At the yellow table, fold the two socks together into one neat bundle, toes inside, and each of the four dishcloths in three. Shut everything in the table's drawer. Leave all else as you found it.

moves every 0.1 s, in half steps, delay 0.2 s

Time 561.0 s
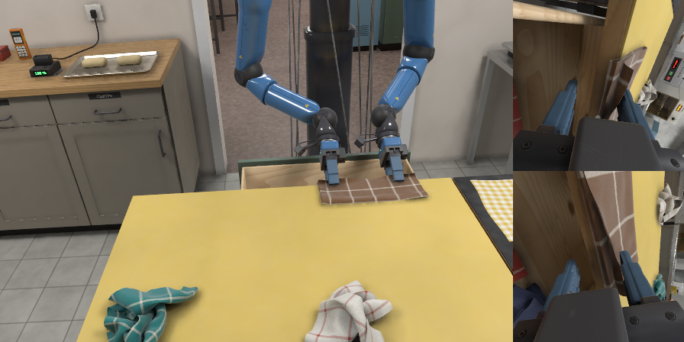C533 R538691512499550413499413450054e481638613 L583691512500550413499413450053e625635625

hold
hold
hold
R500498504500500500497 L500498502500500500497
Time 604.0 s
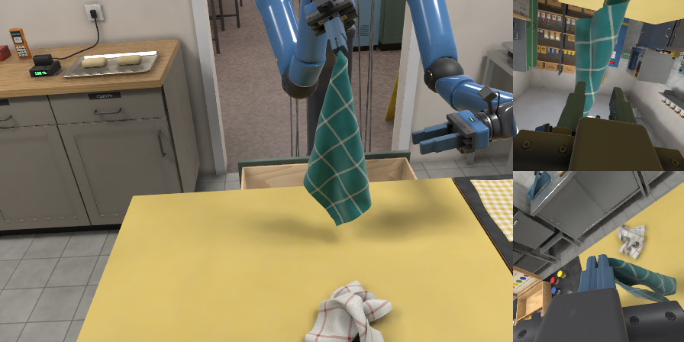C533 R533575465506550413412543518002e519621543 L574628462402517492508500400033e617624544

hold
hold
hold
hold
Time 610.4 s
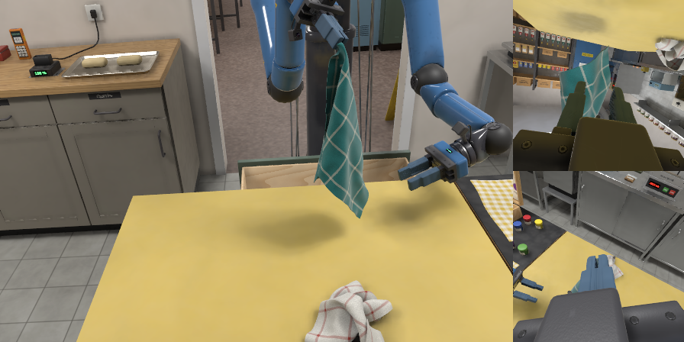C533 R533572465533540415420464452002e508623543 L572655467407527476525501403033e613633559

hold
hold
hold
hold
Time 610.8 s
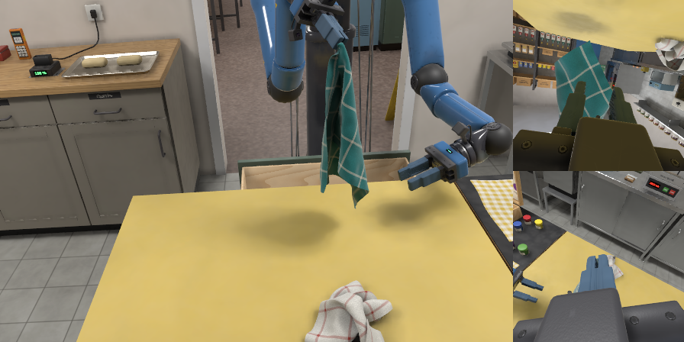C533 R533572465533540415420464452002e508623543 L572655467407527476525500403033e613633559

hold
hold
hold
hold
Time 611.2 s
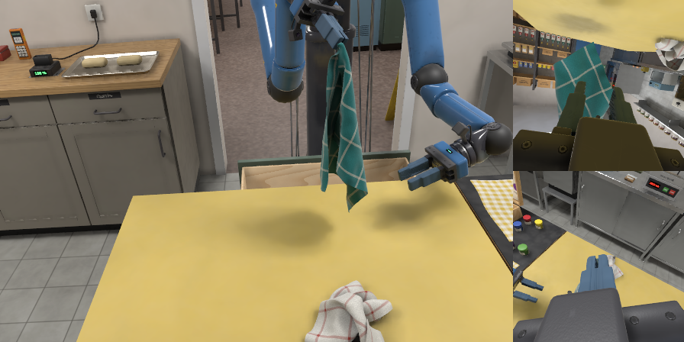C533 R533572465533540415420464452002e508623543 L572655467407527476525500403033e613633559

hold
hold
hold
hold
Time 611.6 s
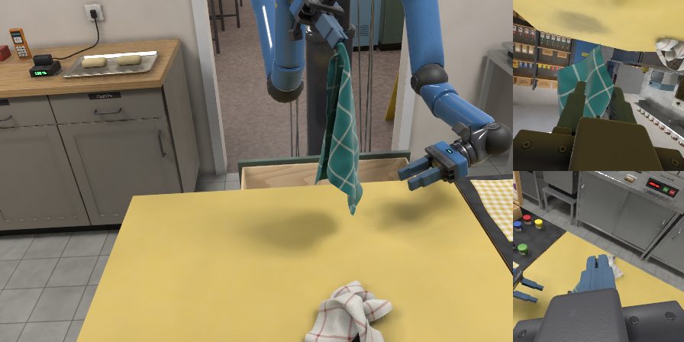C533 R533572465533540415420464452002e508623543 L572655467407527476525500403033e613633559

hold
hold
hold
hold
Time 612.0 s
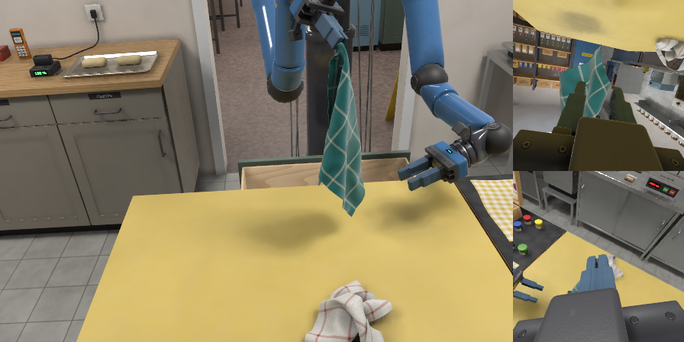C533 R533572465533540415420464452002e508623543 L572655467407527476525501403033e613633559

hold
hold
hold
hold
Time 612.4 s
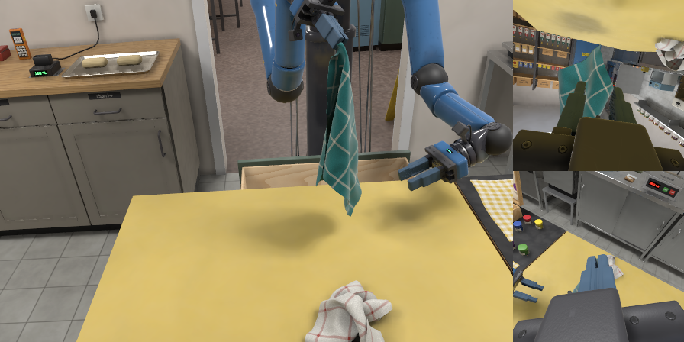C533 R533572465533540415420464452002e508623543 L572655467407527476525501403033e613633559

hold
hold
hold
hold
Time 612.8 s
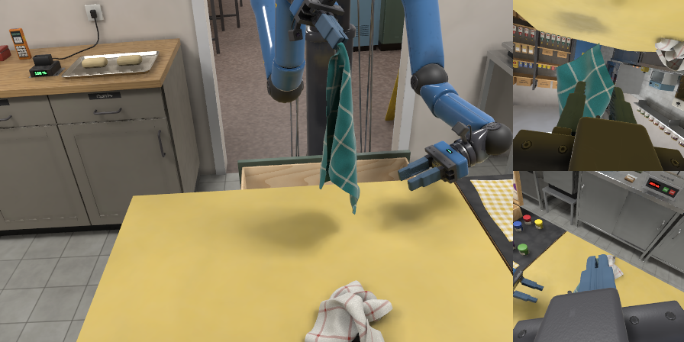C533 R533572465533540415420464452002e508623543 L572655467407527476525501403033e613633559

hold
hold
hold
hold
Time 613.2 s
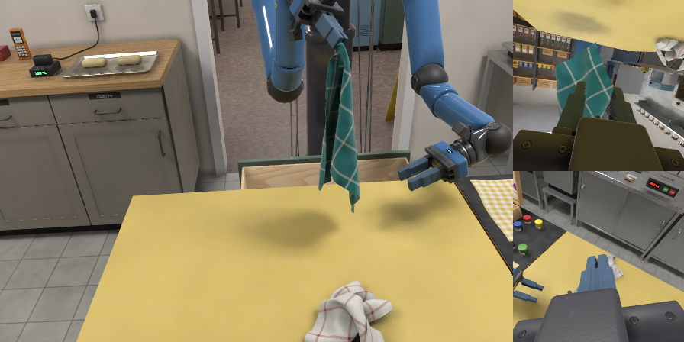C533 R533572465533540415420464452002e508623543 L572655467407527476525501403033e613633559

hold
hold
hold
hold
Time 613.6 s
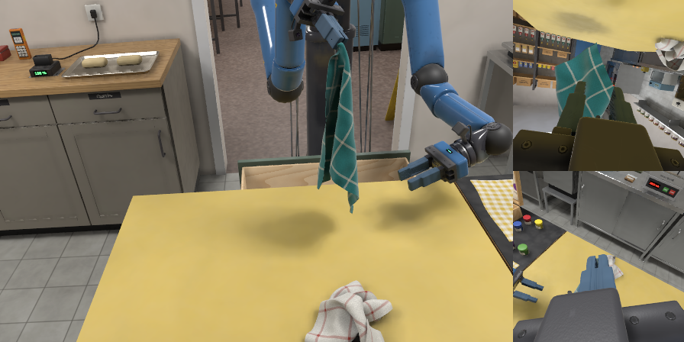C533 R533572465533540415420464452002e508623543 L572655467407527476525501403033e613633559

hold
hold
hold
hold
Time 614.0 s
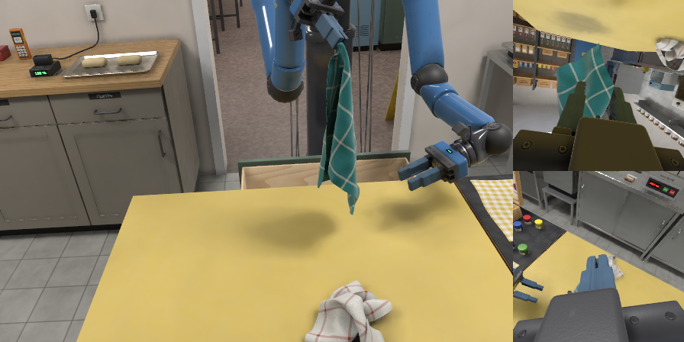C533 R533572465533540415420464452002e508623543 L572655467407527476525500403033e613633559

hold
hold
hold
hold
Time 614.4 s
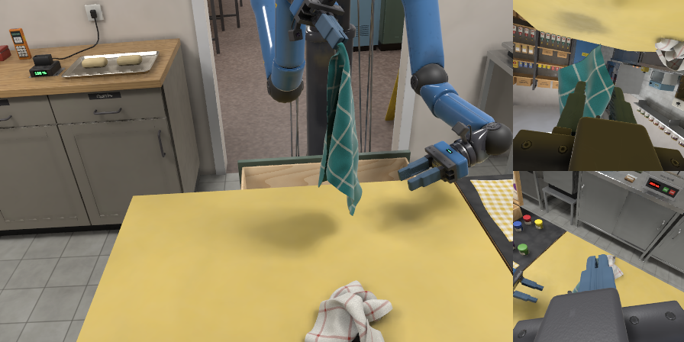C533 R533572465533540415420464452002e508623543 L572655467407527476525500403033e613633559

hold
hold
hold
hold
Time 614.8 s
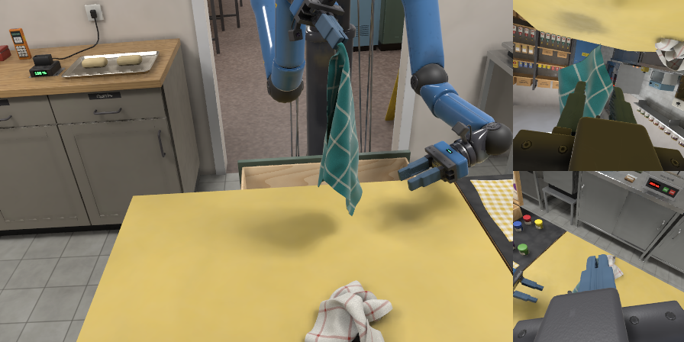C533 R533572465533540415420464452002e508623543 L572655467407527476525500403033e613633559

hold
hold
hold
hold
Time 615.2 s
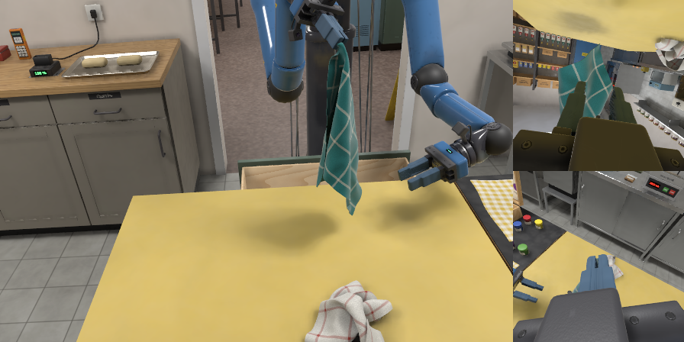C533 R533572465533540415420464452002e508623543 L572655467407527476525500403033e613633559

hold
hold
hold
hold
